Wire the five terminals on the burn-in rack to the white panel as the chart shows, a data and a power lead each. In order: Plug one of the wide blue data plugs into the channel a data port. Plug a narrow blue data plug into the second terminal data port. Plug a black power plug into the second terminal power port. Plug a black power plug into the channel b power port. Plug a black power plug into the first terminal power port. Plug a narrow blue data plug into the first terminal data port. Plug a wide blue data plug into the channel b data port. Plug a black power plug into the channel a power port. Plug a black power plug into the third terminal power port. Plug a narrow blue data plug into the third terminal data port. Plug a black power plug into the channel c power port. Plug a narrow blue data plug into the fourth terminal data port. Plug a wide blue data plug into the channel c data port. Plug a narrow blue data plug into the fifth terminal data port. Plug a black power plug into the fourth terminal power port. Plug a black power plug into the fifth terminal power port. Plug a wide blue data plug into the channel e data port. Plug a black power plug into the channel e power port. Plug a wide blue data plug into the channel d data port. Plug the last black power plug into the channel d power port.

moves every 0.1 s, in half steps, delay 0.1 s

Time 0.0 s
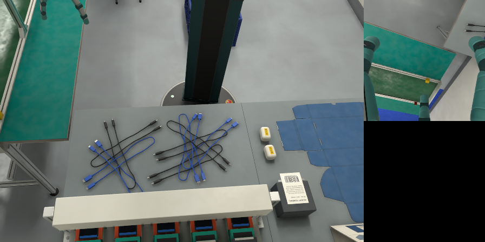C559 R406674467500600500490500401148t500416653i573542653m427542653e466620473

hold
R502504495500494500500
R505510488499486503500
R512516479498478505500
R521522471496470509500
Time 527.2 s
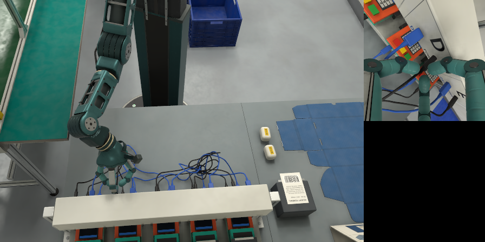C559 R457726326507578438418469452023t500479636i517510636m483510636e454668418

R498478516
R499492506
hold
hold
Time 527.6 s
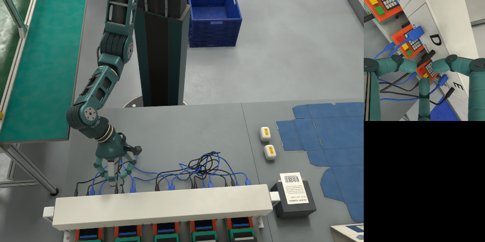C559 R456722329507578438418469452028t500478637i519511636m481511637e454670420

R496482512498500502500t500499500i501501500m499501500
R486466526496500501500
R458462536491502505500
R428466534489504508500
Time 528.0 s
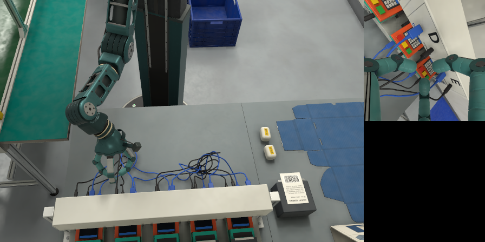C559 R454718332506577436418467453030t500477636i520512637m480512637e454673425

R409478527495504509500
R400490518503502507500
R397494511510500503500
R400496507514500500500
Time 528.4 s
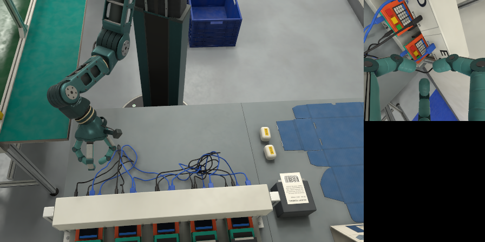C559 R437714338501575434419461455030t500477636i520512637m479512637e449673428

R415498504519502495500
R432500498522504491500
R455502487517502492500
R477504480
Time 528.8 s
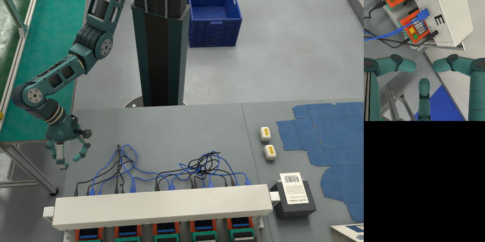C559 R417714339504584445417472451030t500477636i520512637m479512637e434660417

R492504485
R501502494
hold
hold
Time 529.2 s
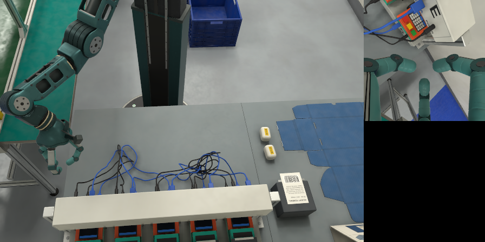C559 R416714336504585447417473451030t500477636i520512637m479512637e433657414

R510500501493500503500
R524502504487500508500
R558502507482498512500
R587500511482498513500
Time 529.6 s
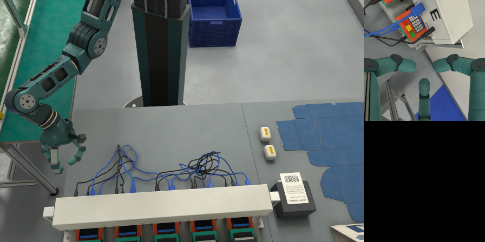C559 R419714336501581442419467452030t500477636i520512637m479512637e439665420

R603500513484498510500
R603500511489500504500
R604502509
R602502509498502500500
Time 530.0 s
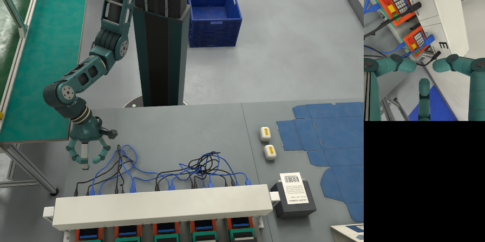C559 R438714338497576435421458455030t500477636i520512637m479512637e450674428

R602500509498502498500
R602500509501502496500
R604500509503504494500
R604500509503504492500
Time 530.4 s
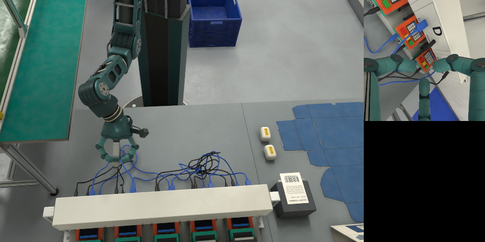C559 R463714340496575434420459457030t500477636i520512637m479512637e462679434

R602500509505502493500
R600500509507502493500
R602498509507502493500
R602500509507500493500
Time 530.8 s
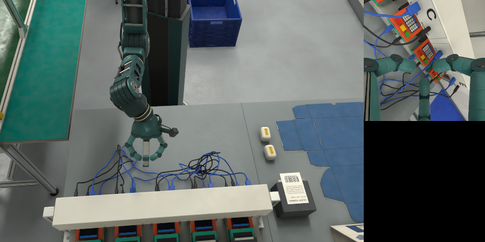C559 R485714342498578438417464458030t500477636i520512637m479512637e470679434

R602500509509498493500
R602500509511498494500
R594498508509496495500
R584498508509494497500
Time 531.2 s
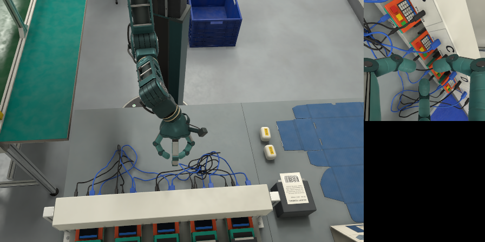C559 R504714344501582443415470456030t500477636i520512637m479512637e476678432

R568498506506494499500
R550500503506496499500
R526500502
hold
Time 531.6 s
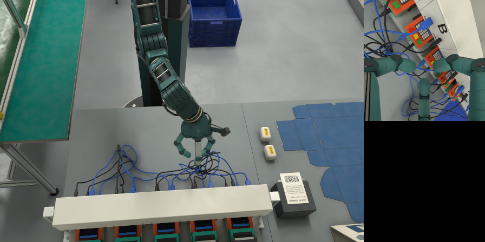C559 R520714345504585448417473451030t500477636i520512637m479512637e482675428

hold
hold
hold
R524500504500498500500
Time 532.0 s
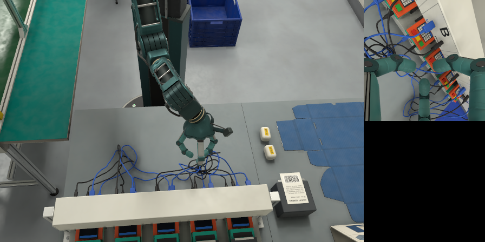C559 R520714345504585448417474451030t500477636i520512637m479512637e482675428

R550500505
R574500507498498500500
R590500507496500497500
R592498508
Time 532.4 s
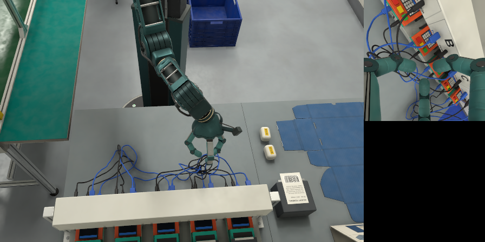C559 R530714346505585447417474450030t500477636i520512637m479512637e486673427

R582498508498502500500
R564498505500500500500
R548500505502498500500
R526500502
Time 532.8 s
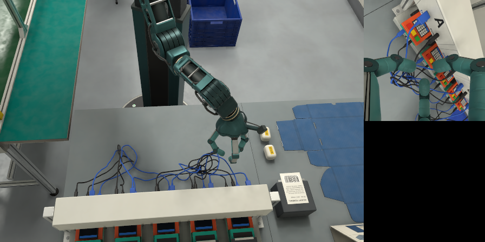C559 R548714347504584447417473451030t500477636i520512637m479512637e497668425

hold
hold
hold
hold
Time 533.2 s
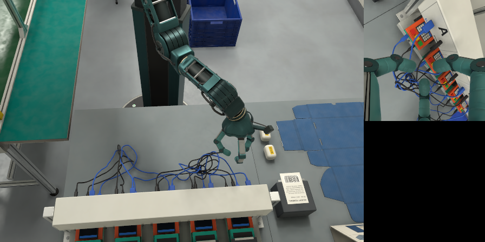C559 R550714347505585447417474451030t500477636i520512637m479512637e497668424

R497498522t500497500i502501500m498501500
R495498546t500492500i507504500m493504500
R494496570t500488504i512507506m489506506
R492494584t500488508i511507508m489506508
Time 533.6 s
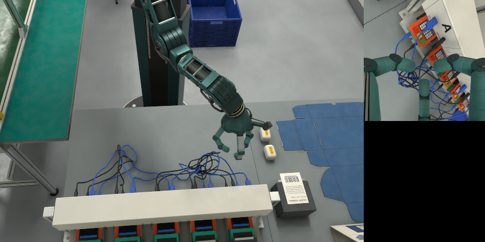C559 R550714354505585447417474451039t500472637i524514637m476514637e495673431

R491494590
R491494590
R494494584
R495496574i500500501
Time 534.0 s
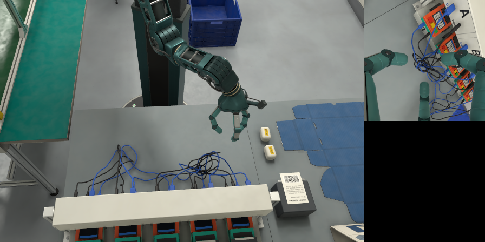C559 R548712373505584447417474450060t500462645i533519644m467519644e490680445

R495496558
R496498544
R496498524
hold
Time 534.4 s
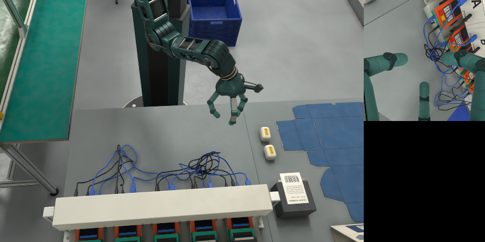C559 R547712384505584447417474451060t500462645i533519645m467519645e487683450

hold
hold
hold
hold
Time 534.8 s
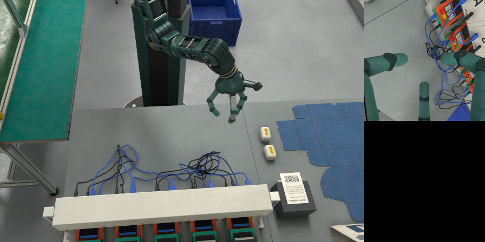C559 R547712385505585447417474451060t500462645i533519645m467519645e487683451

hold
hold
hold
hold
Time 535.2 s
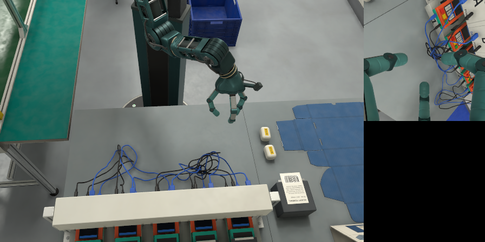C559 R547712385505585447417474451060t500462645i533519645m467519645e487683451

hold
hold
hold
hold
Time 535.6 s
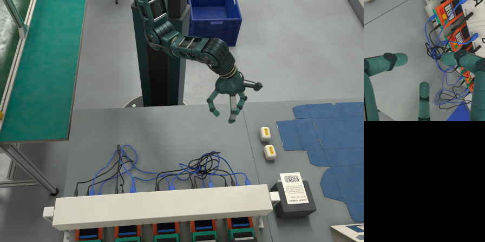C559 R547712385505585447417474451060t500462645i533519645m467519645e487683451

done
